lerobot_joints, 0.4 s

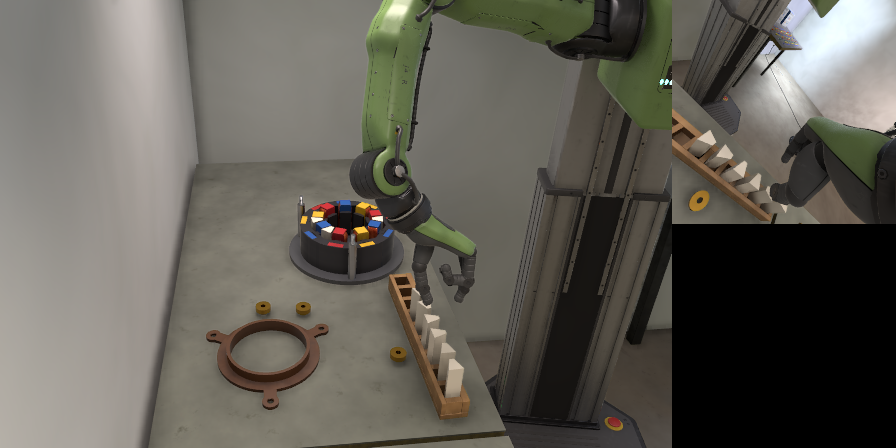R joints -56 123 87 52 25, 423 -386 158, 24 5 -97, -26 96 -1, 20, tips 15 22 124, 15 71 125, 6 44 74, -10 40 66. Torso joints 801. Base. Camera 1200 -486 725, -86 -7 -50, -10 100 2
{"j1.pos": -56.4, "j2.pos": 123.3, "j3.pos": 86.5, "j4.pos": 51.5, "j5.pos": 25.1, "grip.pos": 21, "thumb_x.pos": 14.9, "thumb_y.pos": 22.4, "thumb_z.pos": 124.1, "index_x.pos": 15.1, "index_y.pos": 71.1, "index_z.pos": 125.1, "middle_x.pos": 6.2, "middle_y.pos": 44.0, "middle_z.pos": 74.5, "ring_x.pos": -9.7, "ring_y.pos": 40.1, "ring_z.pos": 65.7, "t1.pos": 800.8, "forward.pos": 0.0, "left.pos": 0.0, "turn_left.pos": 0.0}

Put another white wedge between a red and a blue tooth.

{"j1.pos": -56.0, "j2.pos": 123.2, "j3.pos": 86.0, "j4.pos": 52.9, "j5.pos": 25.4, "grip.pos": 21, "thumb_x.pos": 15.1, "thumb_y.pos": 22.3, "thumb_z.pos": 124.1, "index_x.pos": 15.0, "index_y.pos": 71.2, "index_z.pos": 125.1, "middle_x.pos": 6.1, "middle_y.pos": 43.6, "middle_z.pos": 74.0, "ring_x.pos": -9.8, "ring_y.pos": 40.1, "ring_z.pos": 65.6, "t1.pos": 753.6, "forward.pos": 0.1, "left.pos": 0.0, "turn_left.pos": 0.0}
